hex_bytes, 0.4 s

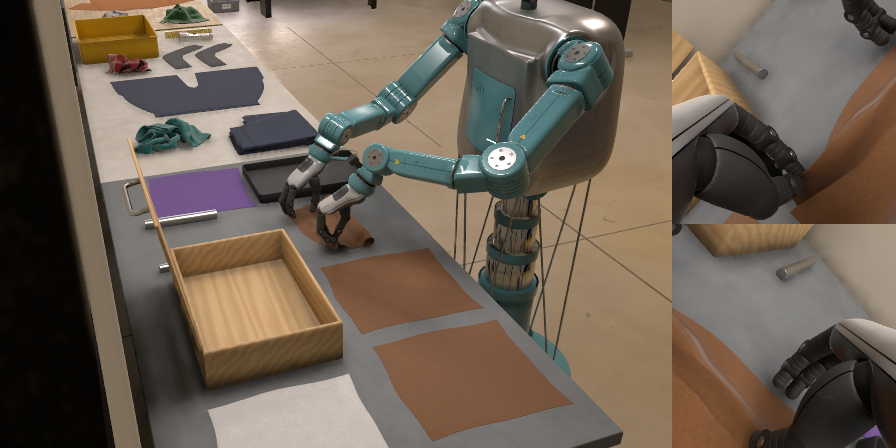R -87 860 1626, -2 100 -1, -86 -2 -51, 42, tips 15 18 124, 21 75 125, 4 75 125. L -6 851 1475, 0 100 0, 98 0 22, 0, tips 16 -45 122, 23 -54 124, 5 -51 123. Base. Camera 1736, 0 48 87, 100 0 0

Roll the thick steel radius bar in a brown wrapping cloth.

8007FA8928008008008FA800800800800800800800800800800800800800800800FFF800800800800800800800800800800800800
